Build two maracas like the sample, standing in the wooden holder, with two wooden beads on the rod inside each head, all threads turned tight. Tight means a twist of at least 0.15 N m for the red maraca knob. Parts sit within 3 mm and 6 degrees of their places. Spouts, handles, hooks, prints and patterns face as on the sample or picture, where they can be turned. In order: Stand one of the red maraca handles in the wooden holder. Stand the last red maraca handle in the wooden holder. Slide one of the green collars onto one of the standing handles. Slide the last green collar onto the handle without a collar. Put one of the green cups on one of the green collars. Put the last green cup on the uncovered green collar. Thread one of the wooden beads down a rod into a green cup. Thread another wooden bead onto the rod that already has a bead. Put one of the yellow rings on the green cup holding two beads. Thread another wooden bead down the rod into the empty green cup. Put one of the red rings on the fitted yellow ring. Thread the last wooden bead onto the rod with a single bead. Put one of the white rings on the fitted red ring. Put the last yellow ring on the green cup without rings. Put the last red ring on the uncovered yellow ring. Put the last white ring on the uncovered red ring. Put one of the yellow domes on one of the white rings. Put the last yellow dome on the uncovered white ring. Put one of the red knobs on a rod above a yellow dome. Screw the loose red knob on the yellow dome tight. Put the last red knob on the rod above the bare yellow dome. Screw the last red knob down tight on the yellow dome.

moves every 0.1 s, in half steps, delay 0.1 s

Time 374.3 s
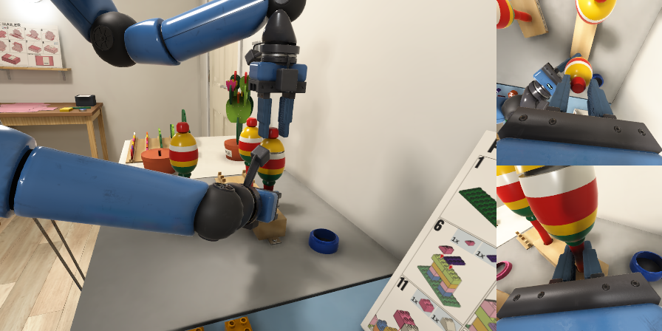C520 R511563383541531586590500457018e420510308 L511529379500600500589500545032e434488395

L498500499500382500500
L499500502500384500500
L499498502500384500500
L499498502500384500500
L498498499500382500500
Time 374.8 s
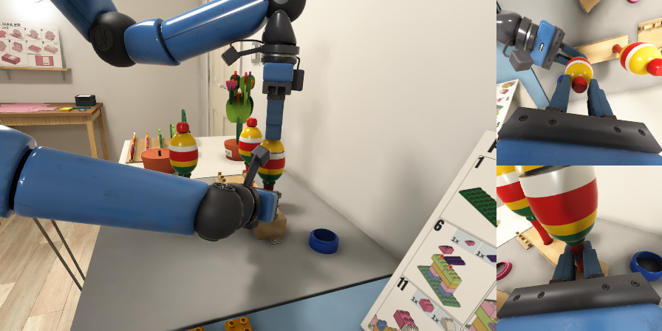C520 R511563383541531586590500457018e420510308 L510529379500600500499500600032e434488395

L498500499500382500500
L500500500500384500500
L500500500500384500500
L500498500500384500500
L497498501501382498500
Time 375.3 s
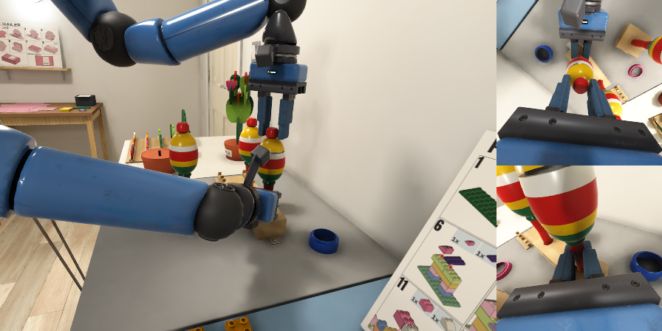C520 R511563383541531586590500457018e420510308 L511529379499600500410500543032e434488395

L497500501501382498500
L500500500500384500500
L500498500500392500468
L500498500500430500500
L498500499500470500500
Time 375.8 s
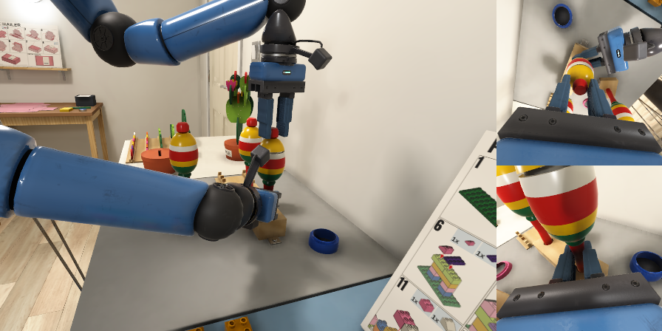C520 R511563383541531586590500457018e420510308 L511529379500600500415500448032e434488395

hold
hold
hold
hold
L499498502500550500500
L499498502498600499500
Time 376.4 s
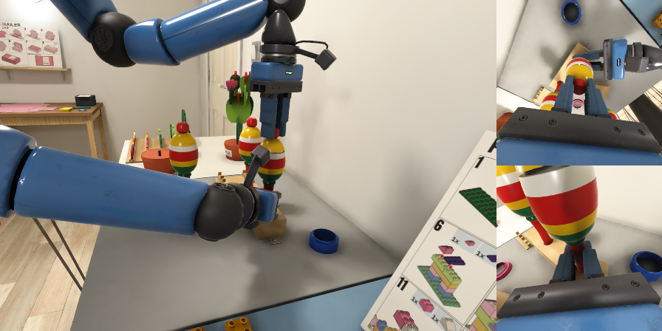C520 R512563383541531586590500457018e420510308 L510529379500600500429500430023e434488395

L500500500498616499500
L500500500500616500500
L500498500500616500500
L500498500500618500500
L500498500500618500500
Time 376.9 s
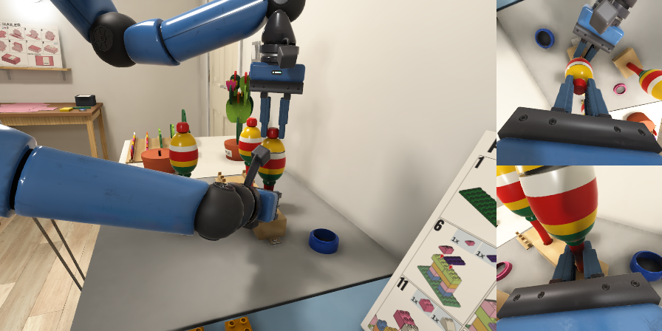C520 R512563383541531586590500457018e420510308 L510529379500600500403500526023e434488395

L500498500498618499500
L500498500498618499500
L500498500500618500500
L500498500500618500500
R497500501 L500498500500618500500
